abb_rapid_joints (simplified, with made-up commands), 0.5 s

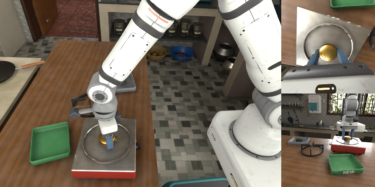R joints 9 35 114 0 31 -23, 538 -75 81, 0 0 -100, 24 -97 0, 55. Torso joints 566. Base. Camera 503 336 642, -12 -74 -66, -99 12 5
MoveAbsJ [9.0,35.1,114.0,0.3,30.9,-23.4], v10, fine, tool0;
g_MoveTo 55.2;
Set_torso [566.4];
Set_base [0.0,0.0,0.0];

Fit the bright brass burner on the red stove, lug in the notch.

MoveAbsJ [9.0,35.2,113.9,0.2,30.9,-23.3], v10, fine, tool0;
g_MoveTo 75.0;
Set_base [0.1,0.0,0.0];
